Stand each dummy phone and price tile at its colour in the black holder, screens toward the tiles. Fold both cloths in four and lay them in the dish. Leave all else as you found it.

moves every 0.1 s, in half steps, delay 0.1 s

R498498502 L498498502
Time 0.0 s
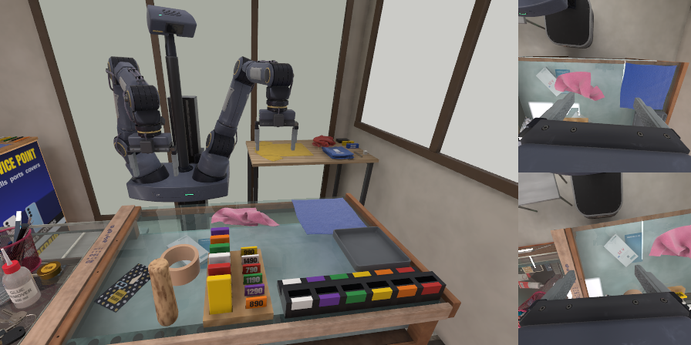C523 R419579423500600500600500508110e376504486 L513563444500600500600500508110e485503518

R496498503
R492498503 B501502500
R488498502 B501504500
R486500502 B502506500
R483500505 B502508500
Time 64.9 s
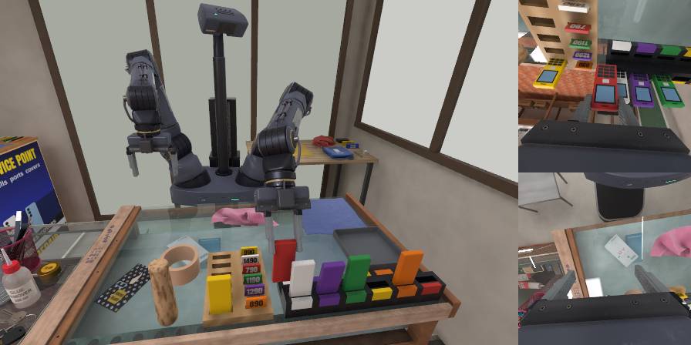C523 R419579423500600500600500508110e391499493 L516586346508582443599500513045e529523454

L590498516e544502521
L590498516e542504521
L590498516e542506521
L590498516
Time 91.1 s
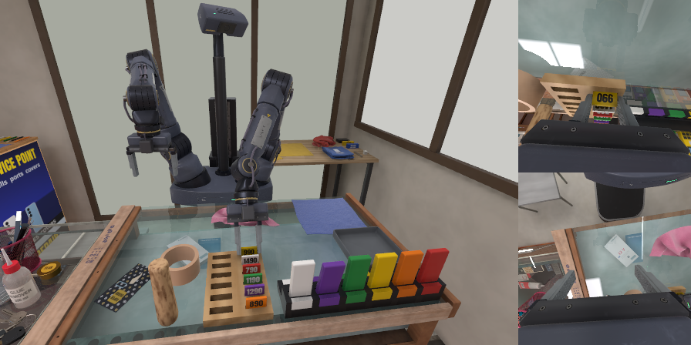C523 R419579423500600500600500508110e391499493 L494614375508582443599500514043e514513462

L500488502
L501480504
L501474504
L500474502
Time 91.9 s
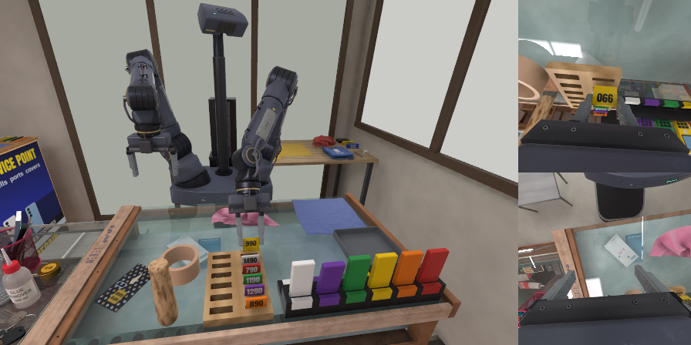C523 R419579423500600500600500508110e391499493 L496605375508582443599500514043e518511465

L573486485
L578492482
L578496482
L578498482
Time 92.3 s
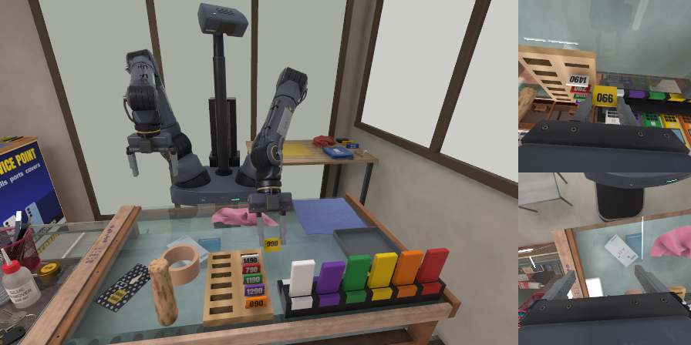C523 R419579423500600500600500508110e391499493 L511603371508582443599500514043e526512467

L582496481
L582496481
L578496482
L580498482e548524497
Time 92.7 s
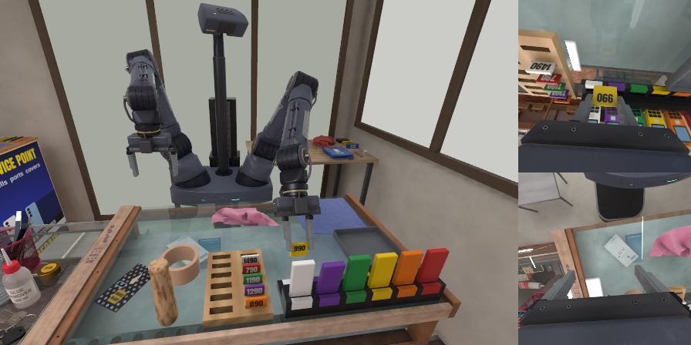C523 R419579423500600500600500508110e391499493 L530603366508582443599500514043e537516466

L578496484e548526497
L580496484
L578496482
L578498482
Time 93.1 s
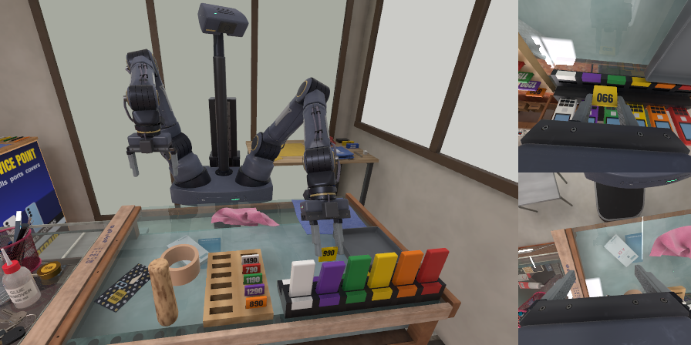C523 R419579423500600500600500508110e391499493 L545603362508582443599500514043e545520466

L580498482
L576502482
L562504485
L543508490
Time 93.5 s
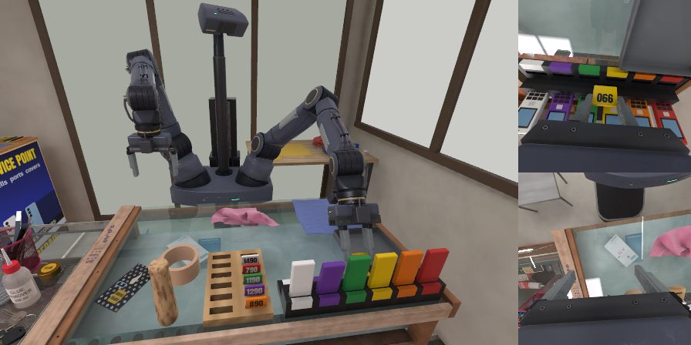C523 R419579423500600500600500508110e391499493 L561603358508582443599500514043e553526465

L523512494
L511518496
L501520496
L500518498
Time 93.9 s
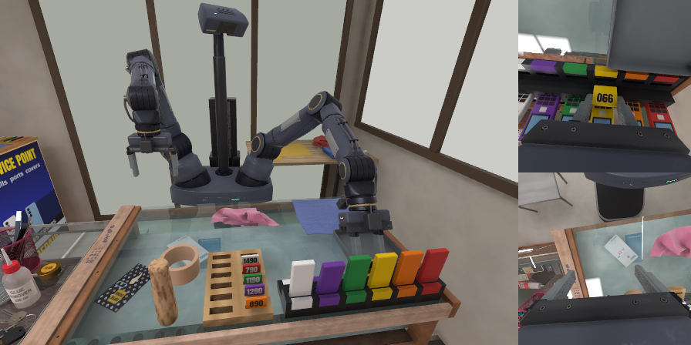C523 R419579423500600500600500508110e391499493 L566606356508582443599500514043e555530463

L498510500
hold
L498500502
hold
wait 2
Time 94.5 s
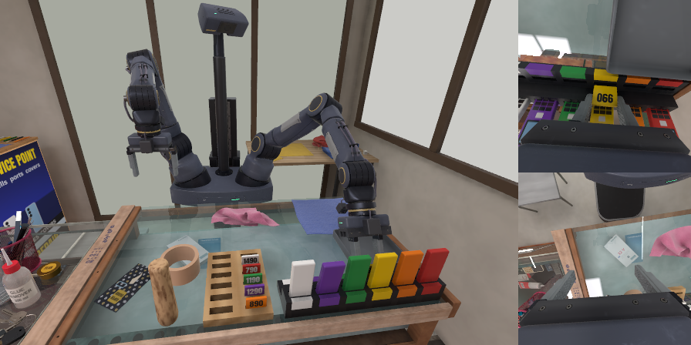C523 R419579423500600500600500508110e391499493 L566609356508582443599500514043e556532462

hold
hold
L496496501
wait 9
L500502502
L500506502
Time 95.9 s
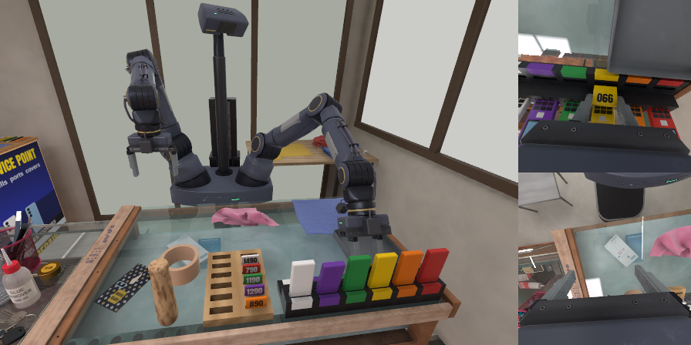C523 R419579423500600500600500508110e391499493 L566609356508582443599500514043e555532462

L498508502
L498508502
L498510502
L498510502
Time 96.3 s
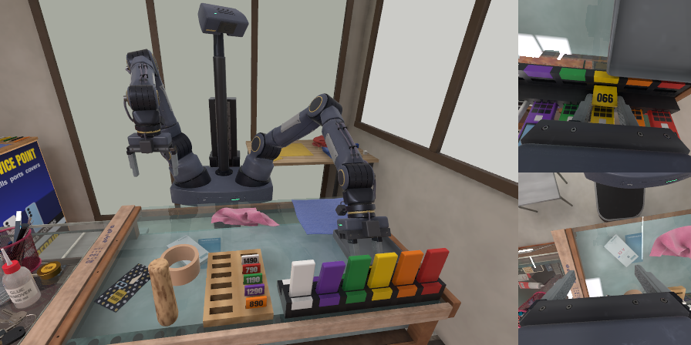C523 R419579423500600500600500508110e391499493 L566610356508582443599500514043e556532461

L498510502
L498510502
L498510502
L500510502
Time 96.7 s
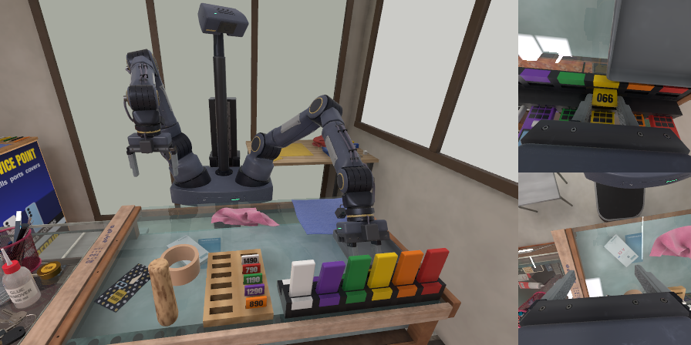C523 R419579423500600500600500508110e391499493 L566613356508582443599500514043e556533461

L500510502
L498498502
hold
hold
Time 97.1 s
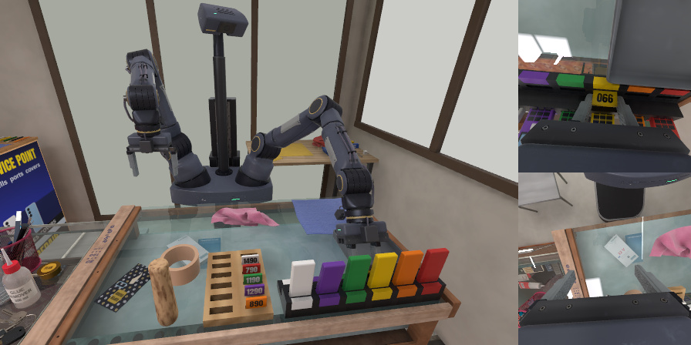C523 R419579423500600500600500508110e391498493 L566614356508582443599500514043e556533460

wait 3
L500498502500500500510
L500498502500500500505
hold
hold
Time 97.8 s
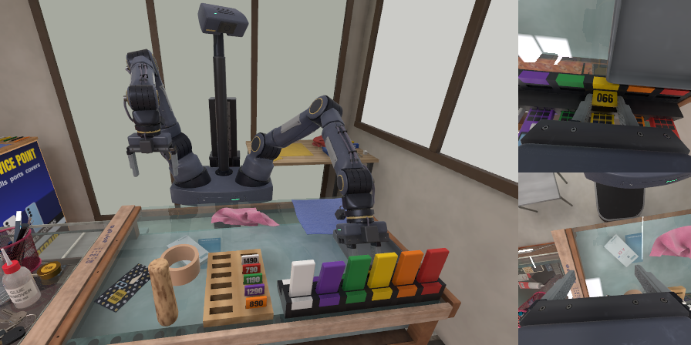C523 R419579423500600500600500508110e391499493 L566614356508582443599500514045e556533460

hold
hold
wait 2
L496484513
L496468521
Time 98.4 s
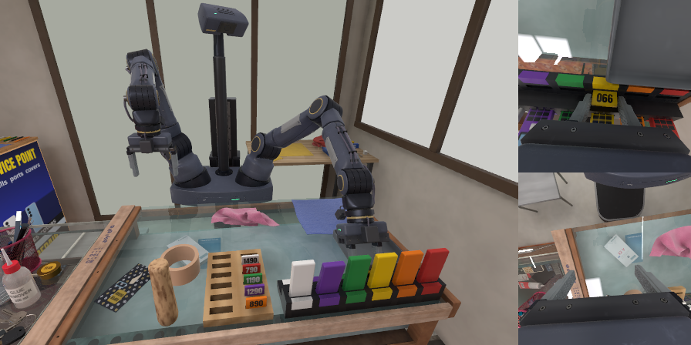C523 R419579423500600500600500508110e391499493 L566614356508582443599500514048e556533460

L495460527
L494464525
L497478517
hold
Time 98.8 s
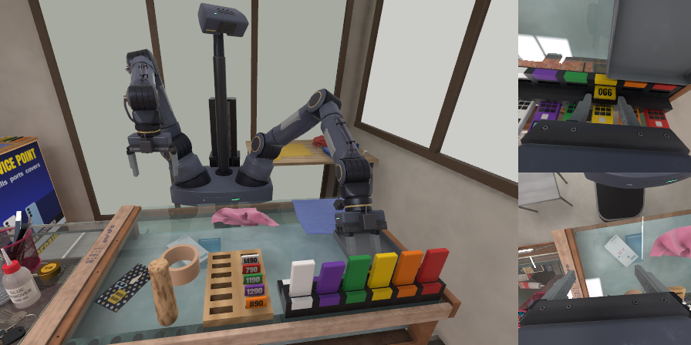C523 R419579423500600500600500508110e391499493 L565607360508582443599500514048e555528466

hold
hold
L481494507500500500508
L458492514
